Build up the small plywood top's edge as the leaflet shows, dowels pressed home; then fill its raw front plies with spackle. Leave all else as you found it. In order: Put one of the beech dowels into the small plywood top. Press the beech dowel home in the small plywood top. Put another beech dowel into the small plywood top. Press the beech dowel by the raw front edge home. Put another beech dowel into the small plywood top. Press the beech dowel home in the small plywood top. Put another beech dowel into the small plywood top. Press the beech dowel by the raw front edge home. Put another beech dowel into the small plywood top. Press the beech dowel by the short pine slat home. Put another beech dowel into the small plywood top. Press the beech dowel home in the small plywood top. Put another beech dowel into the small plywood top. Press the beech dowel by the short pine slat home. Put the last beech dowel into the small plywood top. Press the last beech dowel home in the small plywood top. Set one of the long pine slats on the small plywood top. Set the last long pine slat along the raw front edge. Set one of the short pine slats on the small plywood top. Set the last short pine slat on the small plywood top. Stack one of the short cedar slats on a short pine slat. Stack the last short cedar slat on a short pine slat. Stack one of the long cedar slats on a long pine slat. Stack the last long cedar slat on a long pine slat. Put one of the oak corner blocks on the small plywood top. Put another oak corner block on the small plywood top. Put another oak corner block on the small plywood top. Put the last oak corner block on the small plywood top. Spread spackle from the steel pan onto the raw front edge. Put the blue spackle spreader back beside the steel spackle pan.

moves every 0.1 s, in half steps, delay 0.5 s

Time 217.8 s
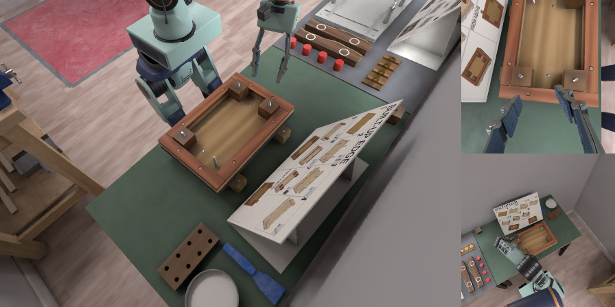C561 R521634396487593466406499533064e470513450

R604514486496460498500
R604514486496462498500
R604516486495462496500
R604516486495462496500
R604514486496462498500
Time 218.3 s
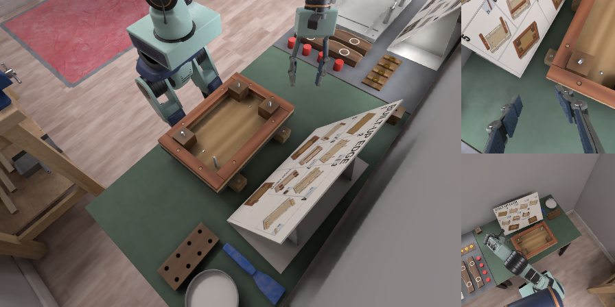C561 R550638392500592461400499498064e486521448

R606516485498462497500
R606518485497460495500
R604518486497460495500
R602520487497462495500
R602526487497462495500
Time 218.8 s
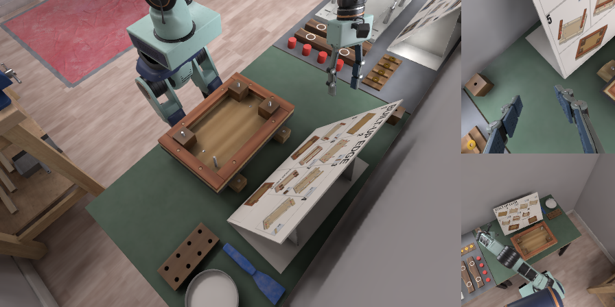C561 R578642389515590460407499463064e499531443

R591532487497464495500
R564536490499472494500
R538532493500480496500
R517516497
hold
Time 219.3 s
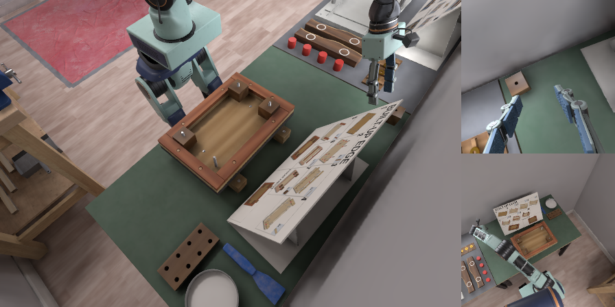C561 R607647385529589466426498433064e511546432

hold
R501516502
R501530502
R501532502
R500524500
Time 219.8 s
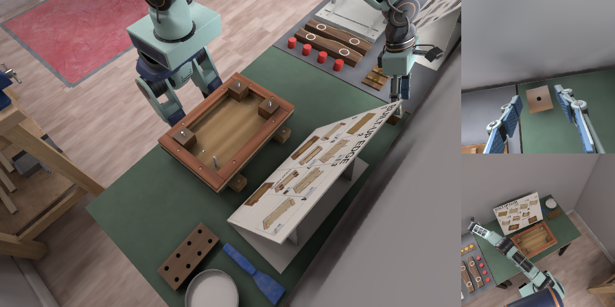C561 R622655384538588472443499418064e517559424

R500514500
R500508500
R500504500
R500502500500498500460
R500500500500498500460
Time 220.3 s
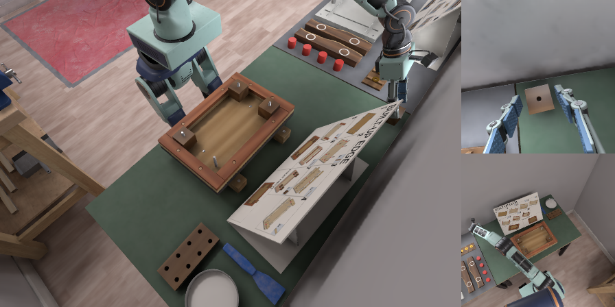C561 R622659384539588472443499418064e518561424

R500498500500500500460
R500500500500500500460
R500500500500500500490
R500500500500500500490
R500500500500500500490
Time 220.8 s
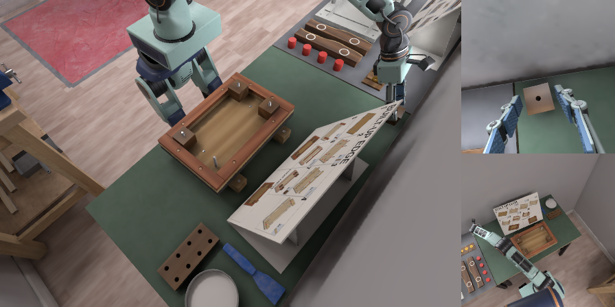C561 R622662384539588473444499417063e518563424

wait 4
R500476500
R497448499
R487420498500502500500
R476404496
R458404493500502500500
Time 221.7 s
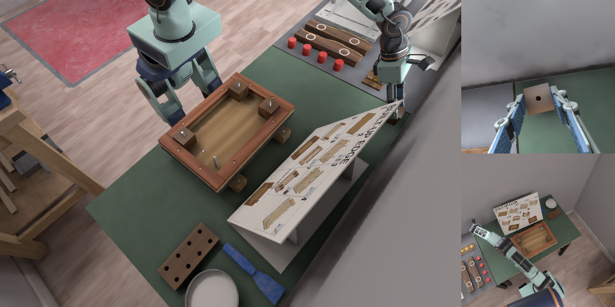C561 R622662384539588473444499417047e518562424

R439414488
R421434485501502502500
R408450483501502502500
R400470481
R395482481501502502500
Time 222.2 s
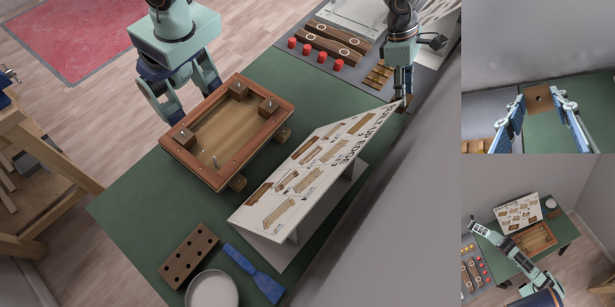C561 R618643383539588472443499418047e513553425

R393492481
R392496479501502502500
R393496478
R395494477499502503500
R394496475
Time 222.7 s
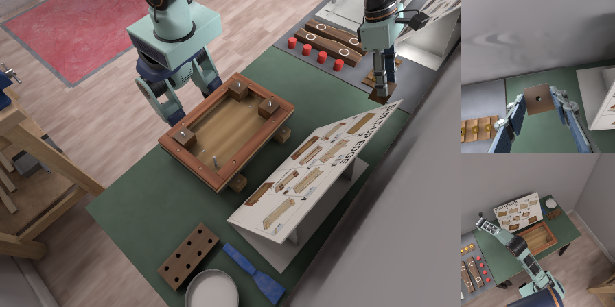C561 R595629378539587472442500419047e495532425

R393496473501502502500
R395494470
R398494466501502502500
R397496461
R399496460501502502500
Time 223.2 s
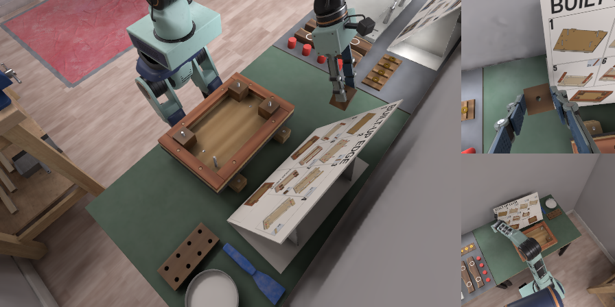C561 R565628372538588471440500420047e475520427

R400494458
R400494455500502500500
R401494452500502500500
R404494448
R405496447499502503500
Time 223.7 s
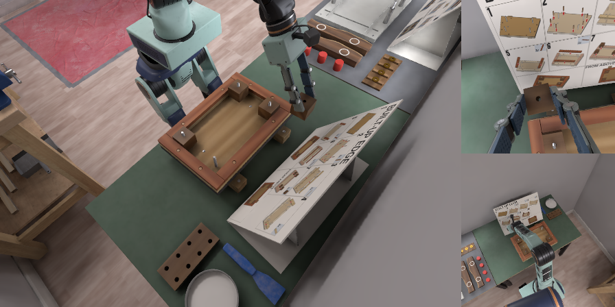C561 R537626363538588471439500421047e458514430

R406496445
R404496446501502502500
R406498445500502500500e469506479
R406504445e465508472
R412512448498504501500
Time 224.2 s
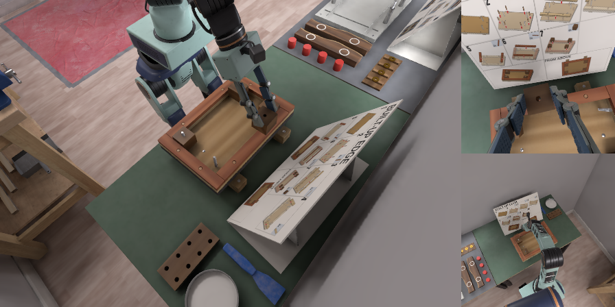C561 R511625350538588470438501422047e447512431

R443530467
R477542486
R496530498
hold
hold
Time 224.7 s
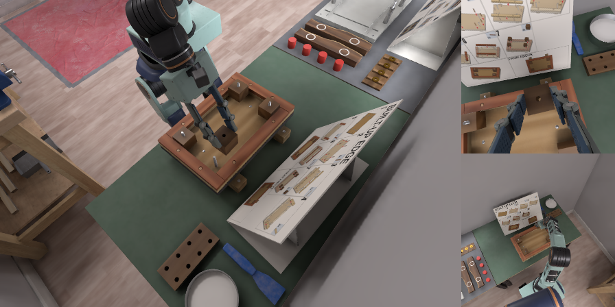C561 R485625336537588470436500423047e439513426

hold
R500504500
R497508499
R497510499
R500508500
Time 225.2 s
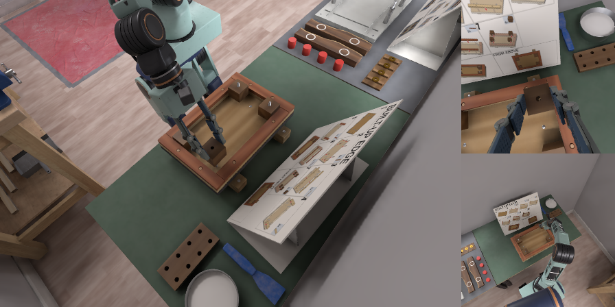C561 R480631332536588469435499424047e436515420

R501508502
R501508502
R500506500
hold
hold
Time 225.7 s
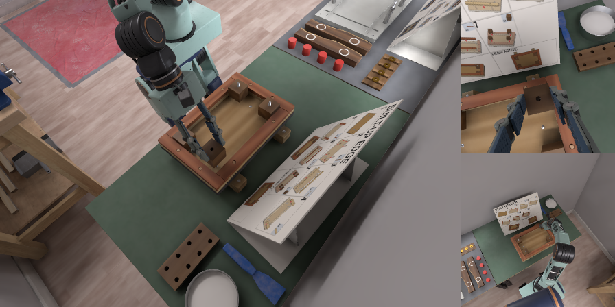C561 R480633332536588469435500424047e435516419

hold
R500516500
R500532500
R500542500
R500540500
R498536501
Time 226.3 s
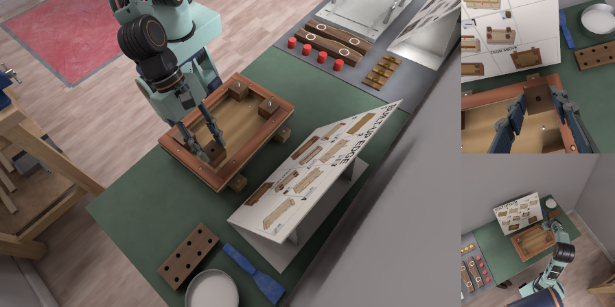C561 R480634332536588469435500424047e435516418

R498530501
R500522500
R500514500
R501506502
hold
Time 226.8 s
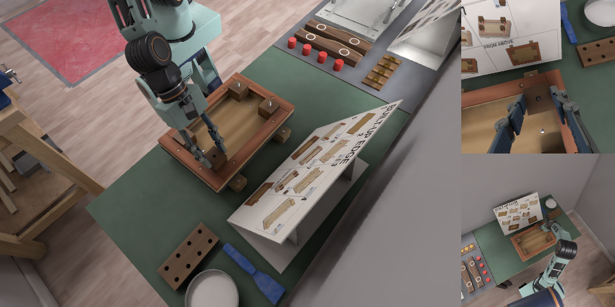C561 R480643332536588469435500424047e433519413

hold
R500500500
hold
hold
hold
R500500500500500500513
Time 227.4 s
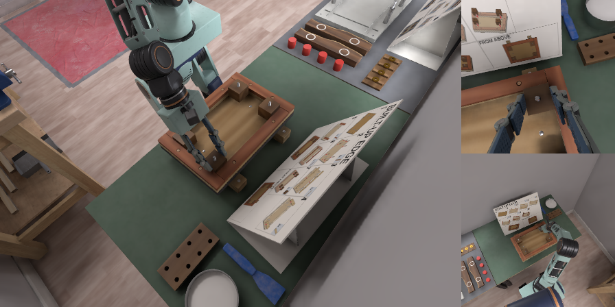C561 R480647332536588469435499424047e432521409

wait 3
R500494500
R500478500
R501456502
R501430502
R500422500
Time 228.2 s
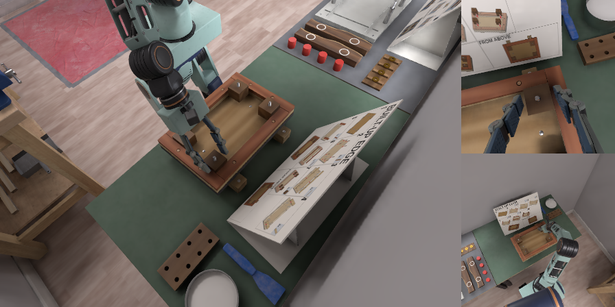C561 R480647332536588469435500424060e432521409

R500434500
R500458500
R499480498
hold
hold
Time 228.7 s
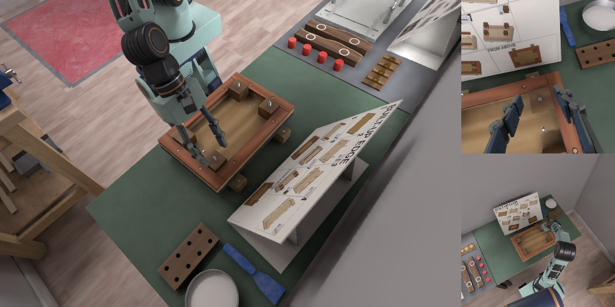C561 R480635333536588469435499424060e434517416

hold
hold
B499497500
B498492500
B496488500
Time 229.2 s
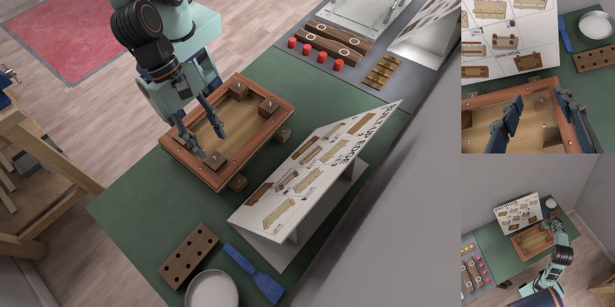C561 R480628332536588469435500424060e436514423

B494484500
B493480500
B493476501
B492472501
B490469500
B489467500
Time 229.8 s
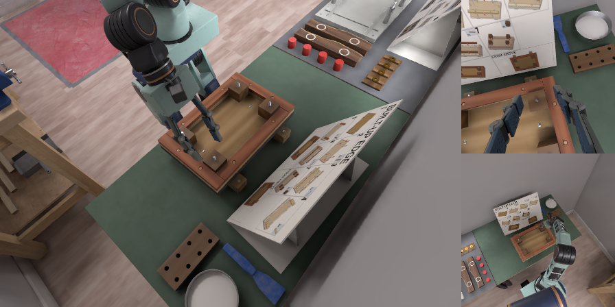C561 R477628330536588469435500424060e434514421

B489466500
B489464501
B488463501
B488462500
B488462500
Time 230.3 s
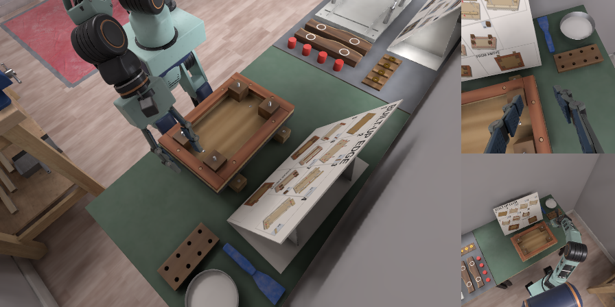C561 R464628322536588469435500424060e422514413

B488463501
B488464501
B489466500
B490468500
B490471500
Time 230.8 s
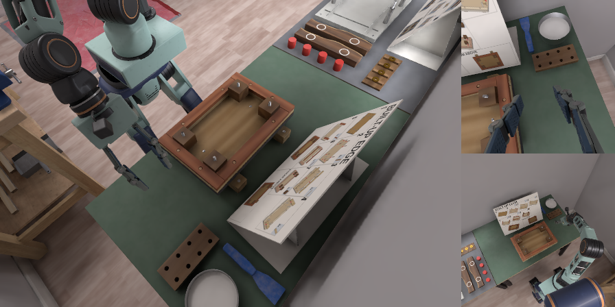C561 R446628311536588469436500424060e404514402

B491474500
R501500502 B493476500
B494480501
B495484501
B496489500
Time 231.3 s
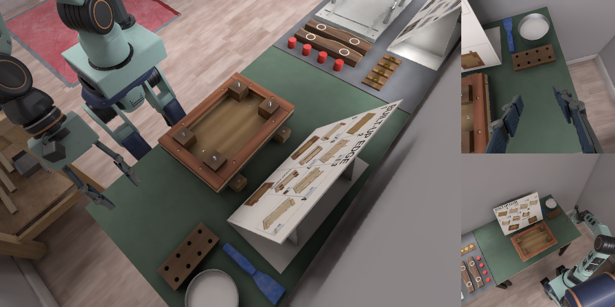C561 R430628301536588469436500423060e387514391

B498493500
hold
hold
hold
hold
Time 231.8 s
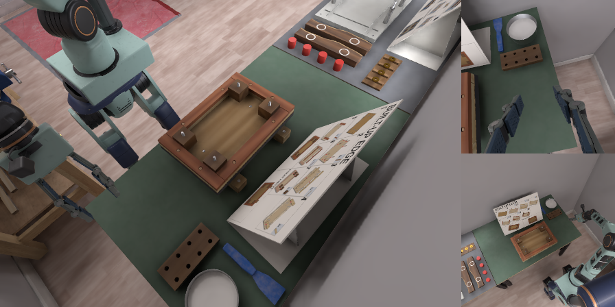C561 R420628295537588469436500423060e376514385

hold
R520506495
R544512488499500498500
R571520478498500497500
R587524473497500495500
R596526470495500496500
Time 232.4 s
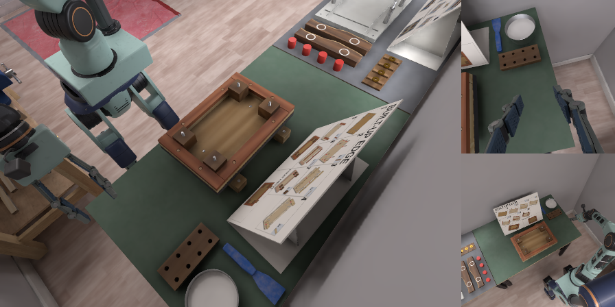C561 R419628294536588469436500423060e375514384

R596524470495500496475
R596524473
R596526473495500496500
R597526472495500496500
R596526470495502496500
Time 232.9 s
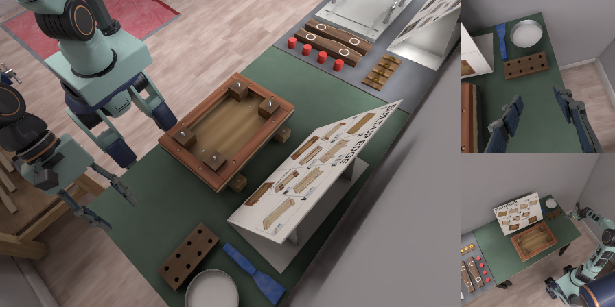C561 R433632290538587468436500423060e378518376

R596526470495502496500
R597526472494500494500
R596526470
R595530471497500495500
R593536472497500495500
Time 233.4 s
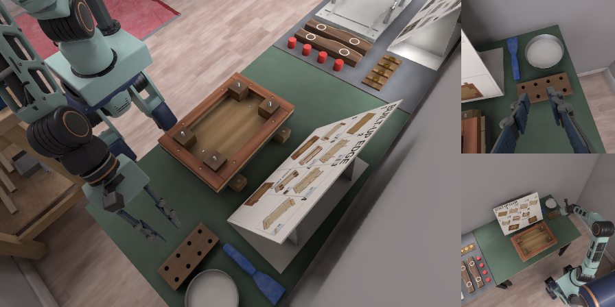C561 R459639282541585466436500423035e392526364

R585540474495502496500
R565542480495502496500
R539538488495500496500
R514520492
R503504498
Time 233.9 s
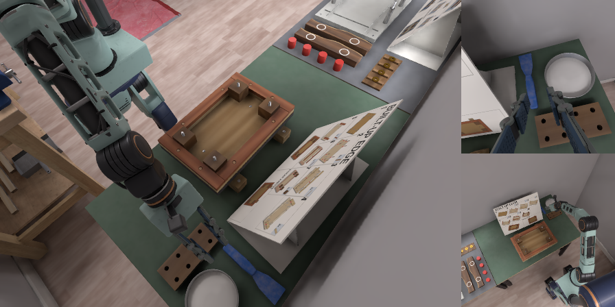C561 R486646274544582464436500423035e410538355

hold
hold
R495528496
R492556495
R493562497
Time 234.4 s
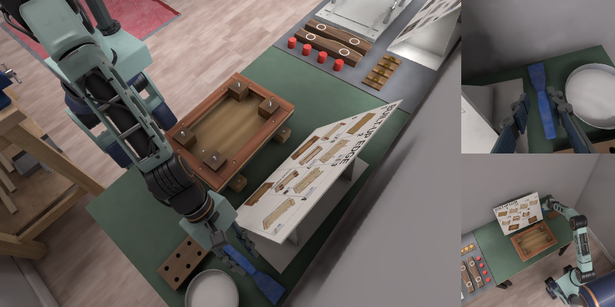C561 R500656270546580461436499423035e421550351

R497546499
R498528501
R500514500
R500506500
hold
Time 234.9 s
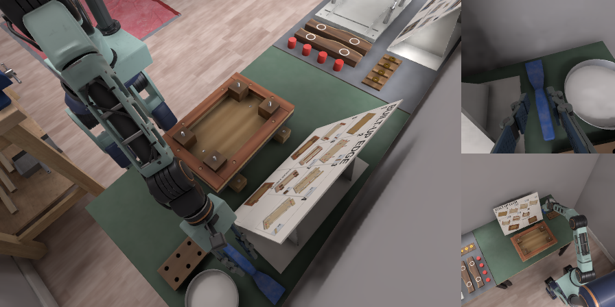C561 R500662269546580461436499423035e421553349

hold
R500500500500500500465
hold
hold
hold
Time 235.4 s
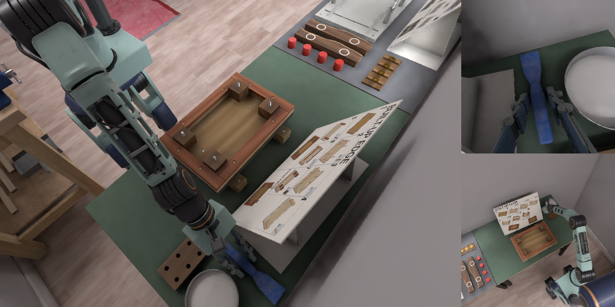C561 R499669269546580461436499423035e421557346

hold
hold
hold
hold
R497476502503502501500
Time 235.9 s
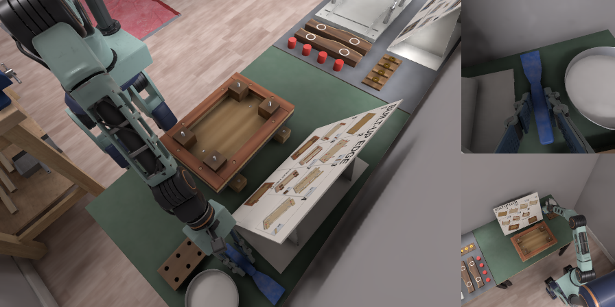C561 R499669269546580461436499423025e421557346

R491450505504504502500
R468428517507506508500
R444424527509508511500
R428424532510508513500
R423428535513508513500
R419430532513510513500
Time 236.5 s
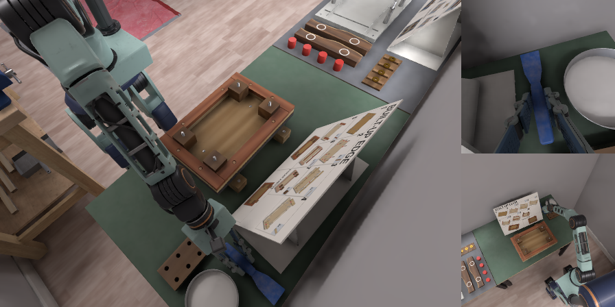C561 R499666269545580461435500424025e421556347

R420430530513510513500
R421426524512508512500
R422420514513508511500
R427416499514510512500
R436412487514510512500
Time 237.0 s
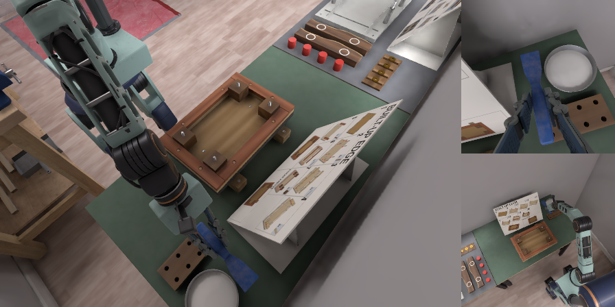C561 R482646277535587465430500429025e416538359

R451410473512510512500
R471416459512508512500
R519454454513508511500
R561502454513510511500
R564556466513510511500
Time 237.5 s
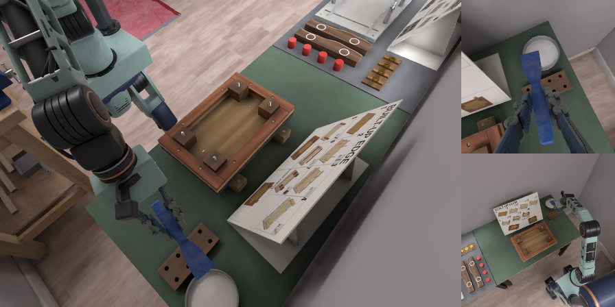C561 R462624281524593473424501435025e408526371

R542590481511508507500
R520608490508506505500
R508606498505504504500
R503590501
R500564500
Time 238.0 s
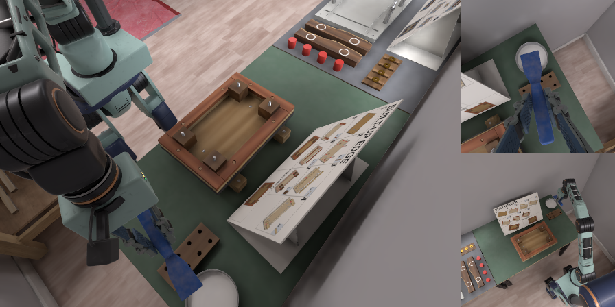C561 R465612271512598484419500442025e414535361

R500532500
R500510500
hold
hold
R500518500500502500500
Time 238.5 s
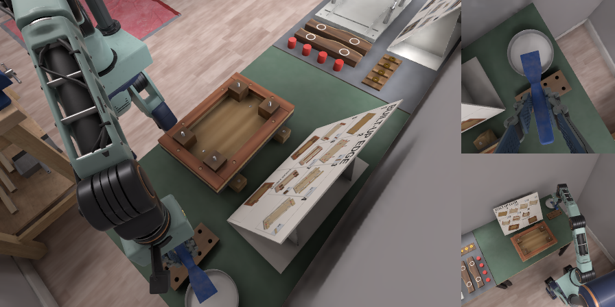C561 R469638269507599489416500445025e422550352

R500534500
R502542499
R502538499
R500530500
R498520501
hold
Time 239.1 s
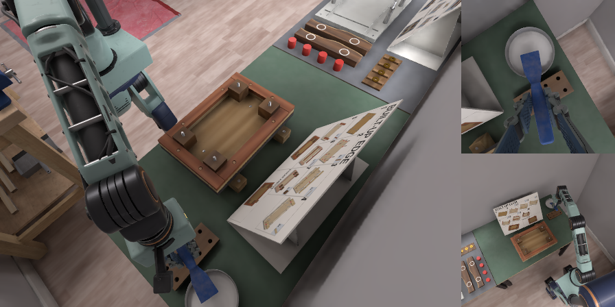C561 R469642269507599489416500446025e423552351

R500502500
hold
hold
hold
hold
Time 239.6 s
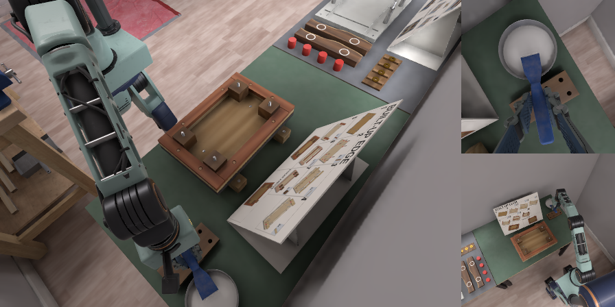C561 R469651269507599489416500446025e424555350

hold
R500490500
R500482500
R500478500
R500478500
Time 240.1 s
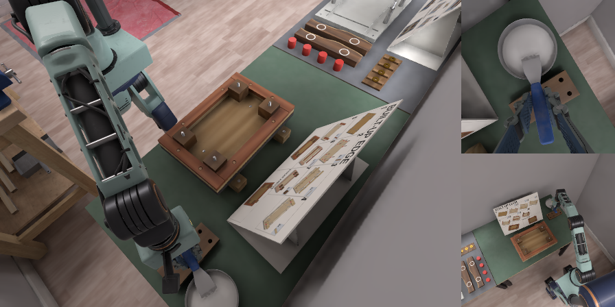C561 R469652269507599489416500446025e424555350

R500478500
R500476500
R500476500
R498476501
R492474514499498503500
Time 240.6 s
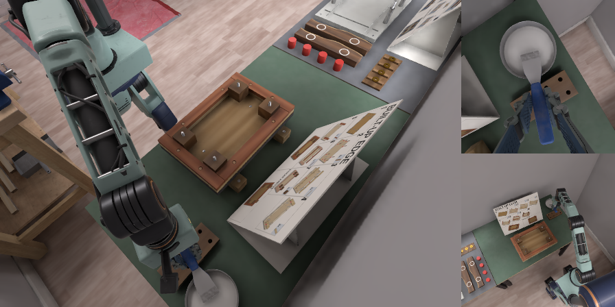C561 R469648269507599489416500446025e424554350

R484470531498496508500
R469472561495496515500
R456480585492494519500
R450488595492494519500
R448496596494494520500
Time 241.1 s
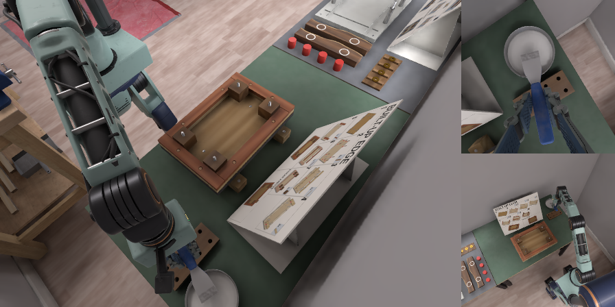C561 R469642269507599489416500446025e423551351

R447502598494494520500
R448502596494494520500
R448502596494494520500
R448504596491494520500
R449504598491494520500
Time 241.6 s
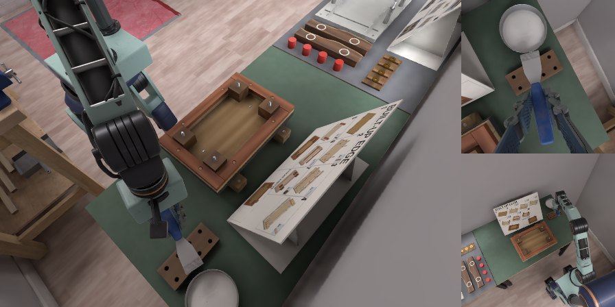C561 R460636286496598483419487443025e421534368

R449502598491496520500
R451502597491496520500
R454504598491494520500
R457504599491494520500
R460506601491494520500
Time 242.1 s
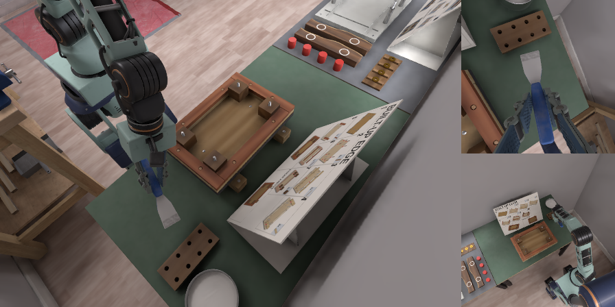C561 R445637313481595474427469440025e416521389

R464506603490496518500
R469508603490496518500
R476514603490494518500
R482522597490494518500
R488534573492496514500e554520535
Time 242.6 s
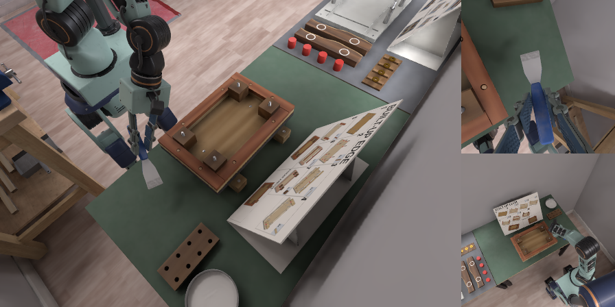C561 R432638340468587464437452439025e408514405

R494540544496498509500
R498528520499500505500
hold
hold
hold
